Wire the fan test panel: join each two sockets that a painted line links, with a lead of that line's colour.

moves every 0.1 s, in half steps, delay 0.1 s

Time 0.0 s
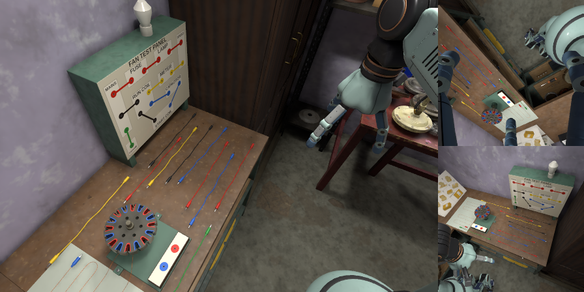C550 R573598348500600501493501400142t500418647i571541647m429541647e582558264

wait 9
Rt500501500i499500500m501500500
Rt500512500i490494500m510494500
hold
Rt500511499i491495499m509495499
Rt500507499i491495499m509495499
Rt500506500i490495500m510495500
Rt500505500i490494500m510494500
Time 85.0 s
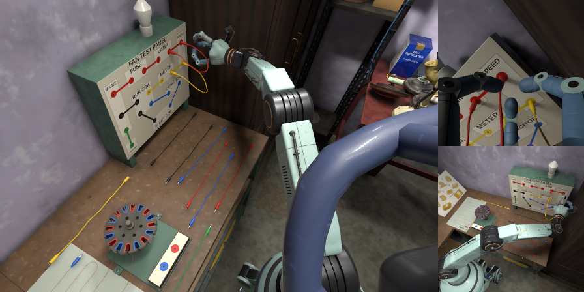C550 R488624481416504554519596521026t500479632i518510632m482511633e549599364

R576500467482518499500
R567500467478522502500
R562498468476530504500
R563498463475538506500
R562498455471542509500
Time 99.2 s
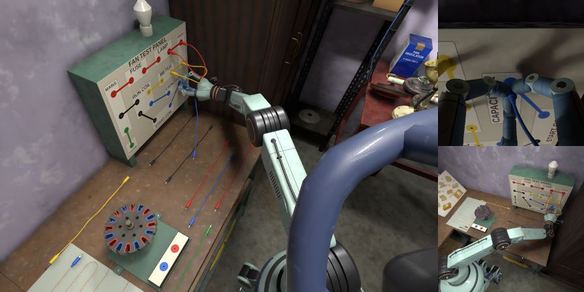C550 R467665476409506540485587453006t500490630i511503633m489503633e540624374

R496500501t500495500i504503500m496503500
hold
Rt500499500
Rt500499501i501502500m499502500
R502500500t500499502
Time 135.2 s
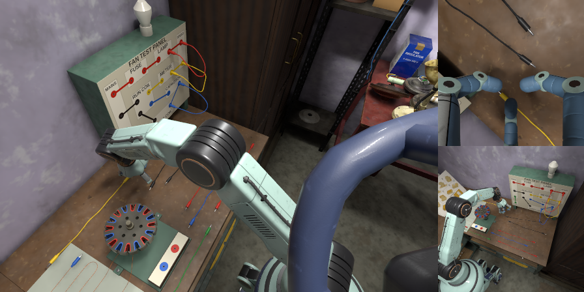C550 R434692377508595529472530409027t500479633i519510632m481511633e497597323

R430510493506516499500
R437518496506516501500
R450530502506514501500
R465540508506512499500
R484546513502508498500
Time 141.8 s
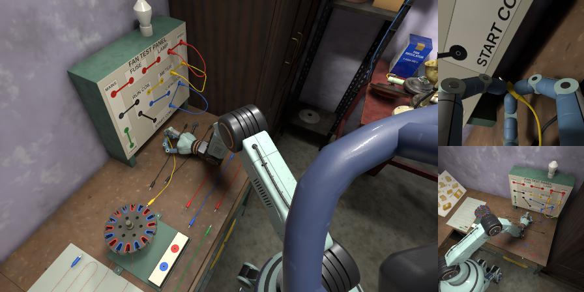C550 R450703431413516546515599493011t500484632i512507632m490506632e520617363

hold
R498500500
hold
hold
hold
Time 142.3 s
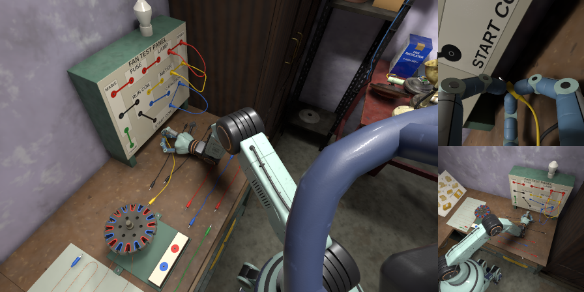C550 R449703431412516545514599494011t500484632i512507632m490506632e519618363

hold
R489498506t500503498i491497494m509498494
R478496512t500507496i487494491m513496491
R474496514i486494490m514496490
R478496512500500502500
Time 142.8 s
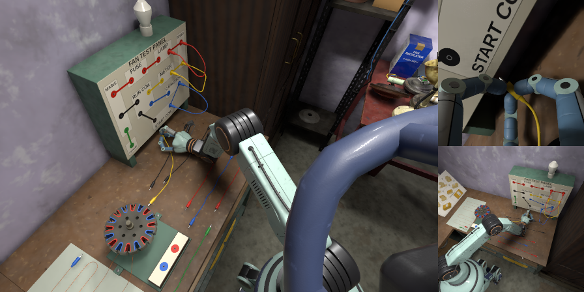C550 R445702434412516545514599494010t500485632i511507632m490506632e518619363

R487490506503500506500i487494491
R498484500506502509500
R504484499506502513500
R506482499508500513500i486495490m513496491
R506482497508500513500t500503498i487495492m511493492
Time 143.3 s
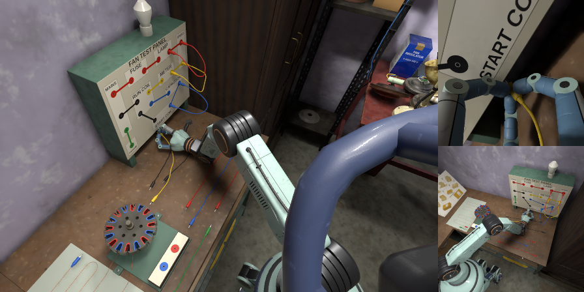C550 R444699434412506546506600498006t500491629i512505632m490506631e518622363

R504482497506500513500t500501499
hold
Rt500504498i486495491m514494491
hold
R500500500
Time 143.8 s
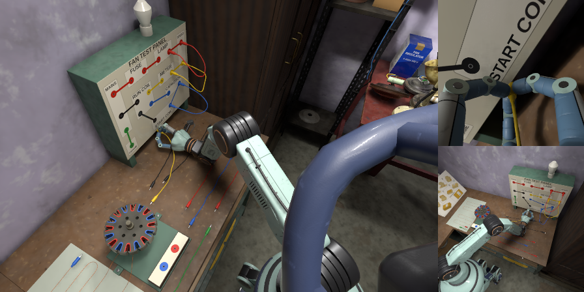C550 R445697434411500546500600500006t500490629i512504632m489504632e518623364

Rm515494490
Rt500505497i485494490
hold
hold
Ri485494490
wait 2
R513496492498502498500
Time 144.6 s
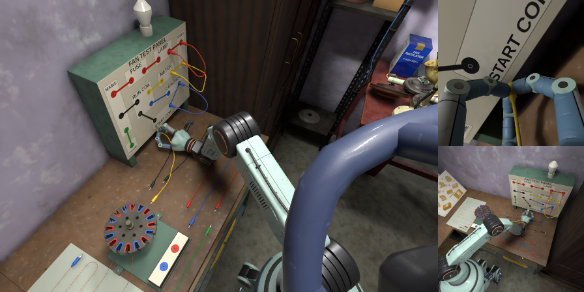C550 R445697434411500546500600500006t500491630i511504633m489503633e518623364

R531492481493504495500
R544472474491504493500
R546444474493504493500t500505497m516494489
R534418482495502493500
R515394493499498492500
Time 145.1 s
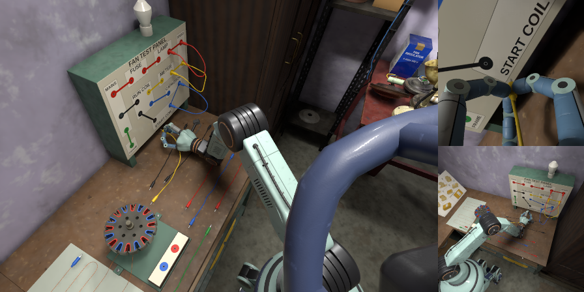C550 R454689429413507549505600495006t500491630i511504633m490503633e523605358

R504382499501496492500
R502380500502496489500
R502376500504496489500
R502376500506498489500
R502380498507500491500
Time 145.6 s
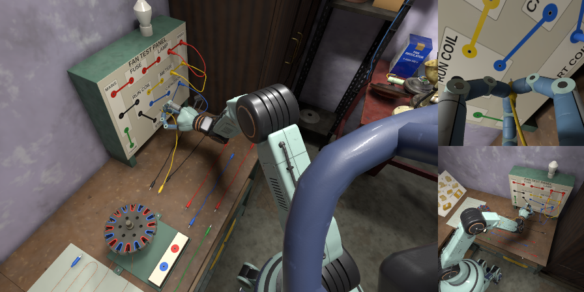C550 R455656428413514547514599497006t500491630i511504633m490503633e531582342

R504382497509500492500
R502390500511500494500
R496402503512500496500
R485430509512498500500
R474456514511498504500
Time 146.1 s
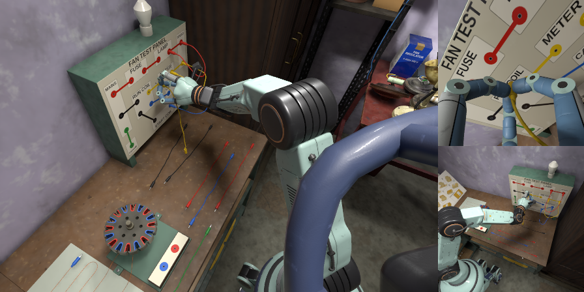C550 R455627428414514549520598507006t500491630i511504633m490503633e537572330

R476478514507498505500
R489492506502498502500
hold
hold
hold
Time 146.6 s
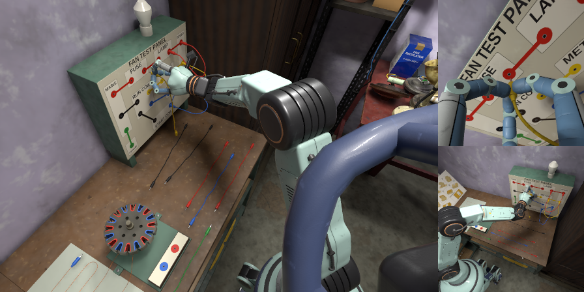C550 R452623430413511548518598511006t500491630i511504633m490503633e536573331

hold
hold
hold
hold
hold
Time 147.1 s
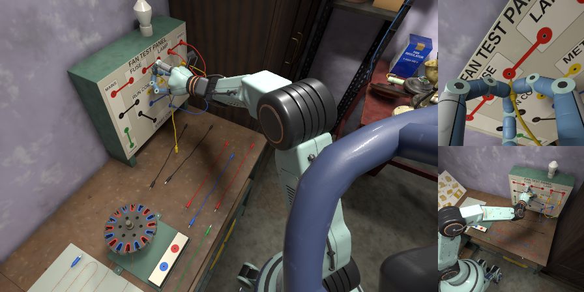C550 R452623430413511548518598511006t500491630i511504633m490503633e536573331

hold
R496500503500500502500
R493500505501500506500
R491500506501500506500
R490500504501500506500
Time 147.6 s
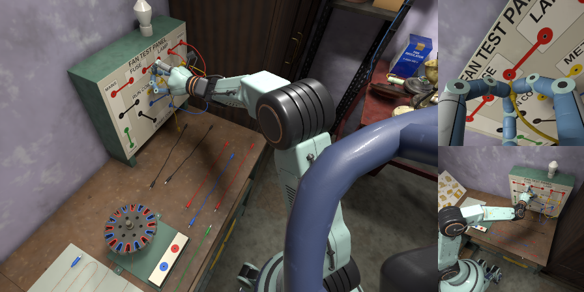C550 R451623431412508548515598511006t500491630i511504633m490503633e535574333

R488500504
R487500506
R487500508
R489500506
hold
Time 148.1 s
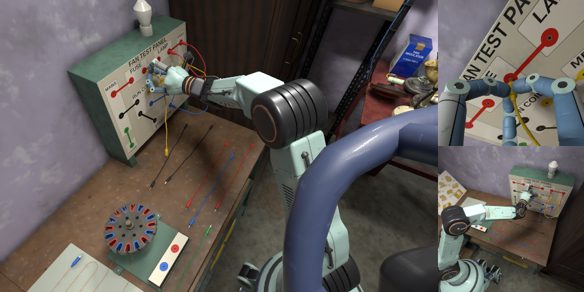C550 R447623432412506548514598512006t500491630i511504633m490503633e533576334

hold
hold
R498498502
hold
R498500502
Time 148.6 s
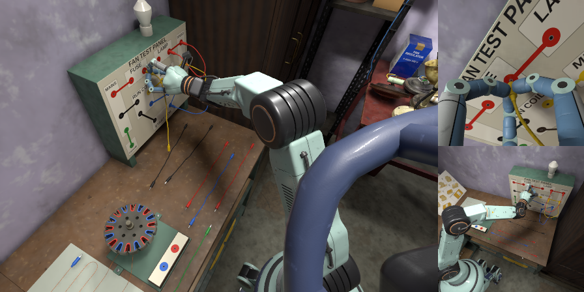C550 R447623432412506548514598512006t500491630i511504633m490503633e533576334

hold
hold
hold
Ri485494490m515494489
hold
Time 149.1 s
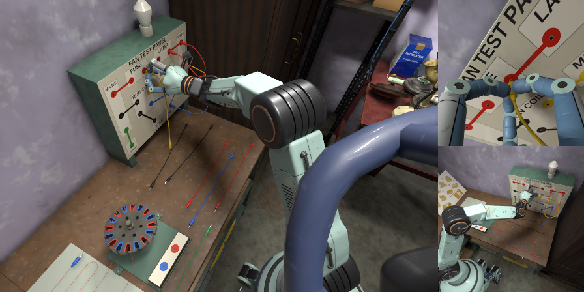C550 R447623432412506548513598512006t500491630i511504633m490503633e533576334

hold
hold
hold
hold
hold
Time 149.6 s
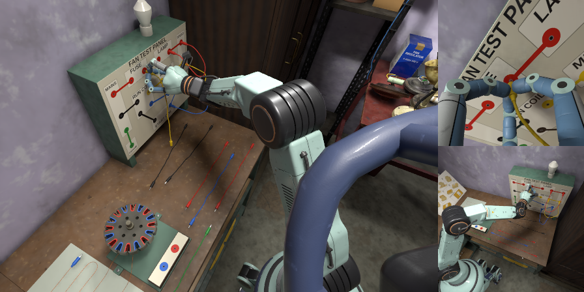C550 R447623432412506548513598512006t500491630i511504633m490503633e533576334

hold
Ri486495491m514494490
hold
hold
hold
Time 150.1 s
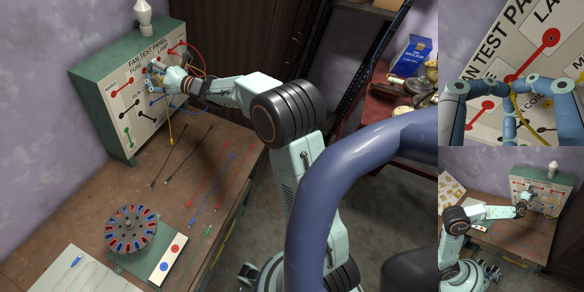C550 R447623432412506548513598512006t500491630i511504633m490503633e533576334

Rt500504497
hold
hold
hold
hold
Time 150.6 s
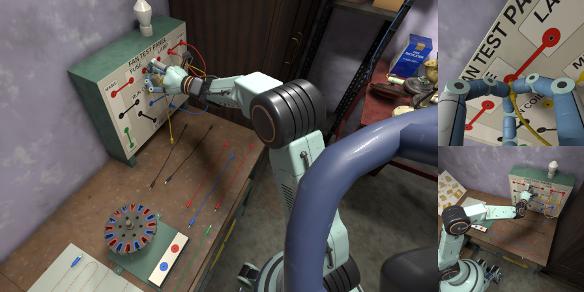C550 R447623432412506548513598512006t500490630i511504633m490503633e533576334

hold
hold
hold
hold
hold
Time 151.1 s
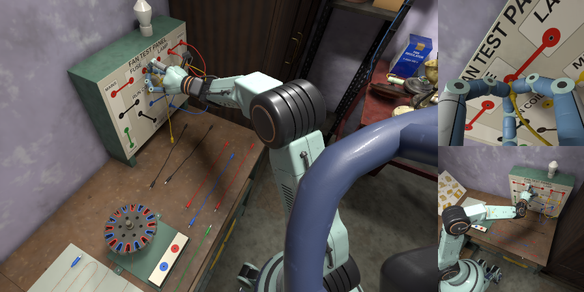C550 R447623432412506548513598512006t500490630i511504633m490503633e533576334

hold
hold
hold
hold
hold
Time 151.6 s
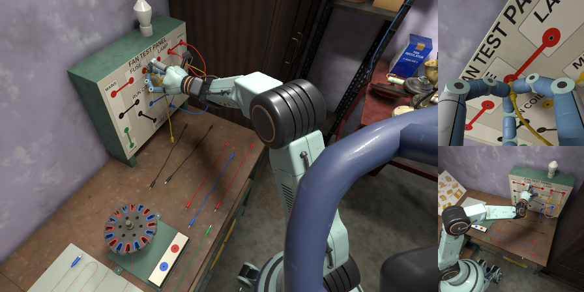C550 R447623432412506548513598512006t500490630i511504633m490503633e533576334

hold
R496500503
R493500505
R491498506
R489500506t500504498i489496493m511495493
R494500503t500501499i496499498m504498498
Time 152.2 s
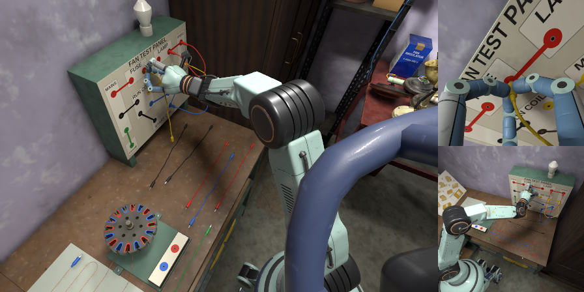C550 R446623433412506548514598512006t500490630i511504633m489503633e533576335

R500500500t500499500i501500500m499500500
Rt500497500i503502500m497502500
Rt500495500i504503500m496503500
Rt500493501i504504499m495505499
Rt500496502
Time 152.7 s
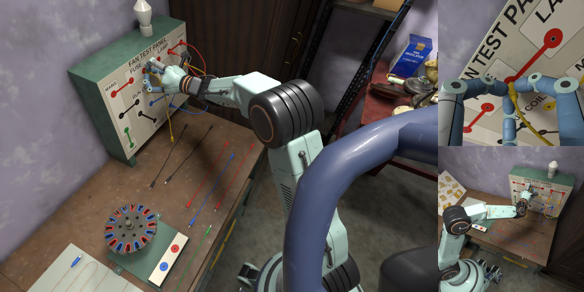C550 R446623433412506548513598512015t500485630i515506633m486506633e533576335

Rt500497502i501502500m499503500
R504500497t500495501i503503500m497503500
R528498485498504498500
R556498471493506497500
R582498456489510496500m499501500
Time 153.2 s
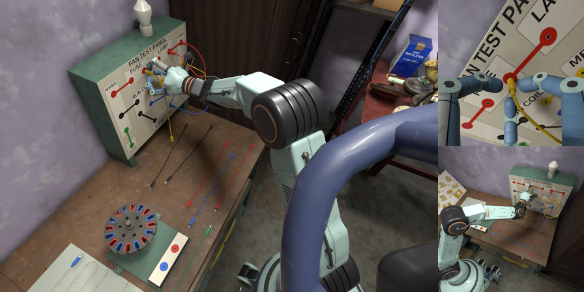C550 R452623430414508550515598509026t500479632i518510633m482510633e536573331

R597508448483514495500
R593526448465518496500t500500501
R576548455449522498500
R547572468439524502500
R519590479436526502500
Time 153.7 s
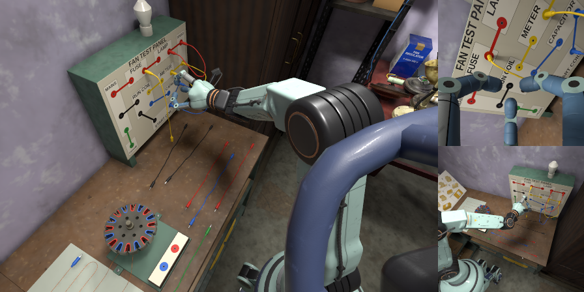C550 R474633418423529557515595471027t500479633i519510633m482510633e544564316

R500598490438526502500
R493598495439530502500
R489600496442534503500
R487606494443536501500
R483610497447538501500
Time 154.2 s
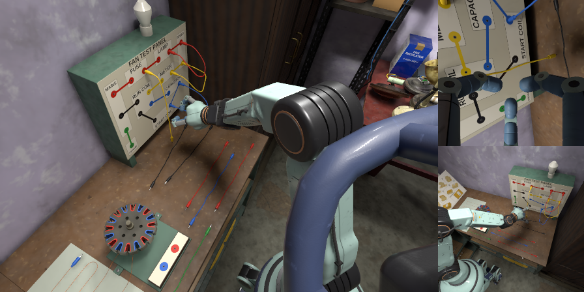C550 R472662416438559552496564423027t500479633i519510633m482510633e538568323

R482612499453538500500
R477604508465530498500
R474586516479518497500
R473568521489508498500
R475550522
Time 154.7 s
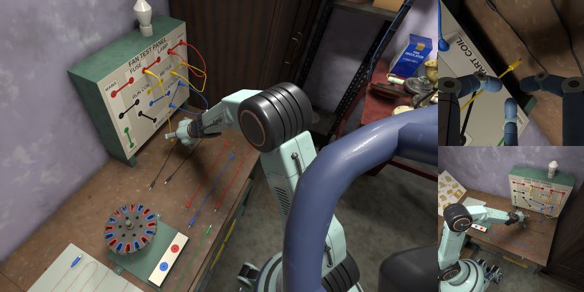C550 R466688419451574546478541412027t500479633i519510633m482510633e527580336

R484524513
R494506503500500500500
hold
hold
R496510511498500498500
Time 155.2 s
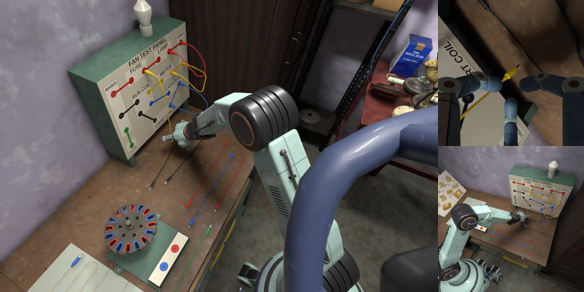C550 R464691420451574546478541411027t500479633i519510633m482510633e525583339

R489520520493500497500
R485526523491500497500
R485524521493500497500
R488520516495500497500
R489514510
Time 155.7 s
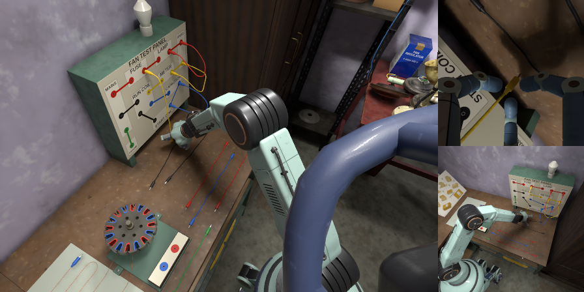C550 R461697425453578542479536409027t500479633i519510633m482510633e522589344

R495508505
hold
hold
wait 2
Rt500505500i495498500m505498500
hold
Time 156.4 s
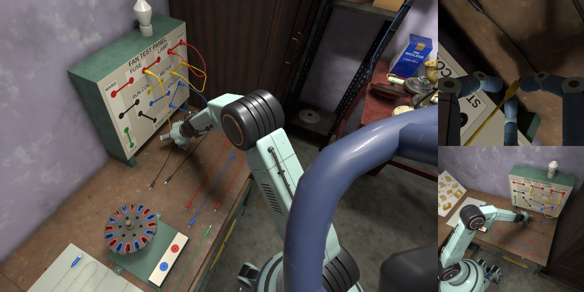C550 R460698426453578542479536409026t500479633i519510633m482510633e521590345

Rt500505500m505497500
Rt500504500i496497500m505497500
Rt500504500i496497500m504497500
Rt500504500i496497500m505497500
Rt500505500i495498500m505497500
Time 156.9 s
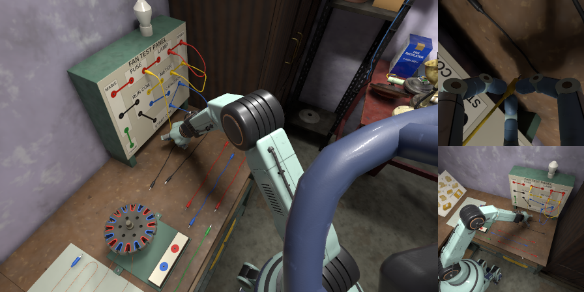C550 R460698426453578542479536409011t500486633i512507633m489507633e521590345

Rt500500499i495498500m500500499
Ri495497500
Rt500503498i498498498m504497497
Rt500507497i495497495m508495495
Rt500508496i495497494m510494494
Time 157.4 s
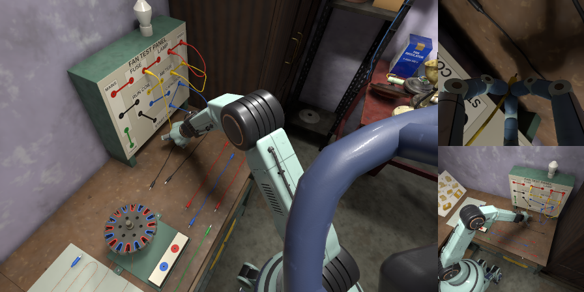C550 R460698426453578542479536409006t500487633i507504633m490506633e521590345

hold
Ri495497496
Ri496498498m510493492
hold
hold
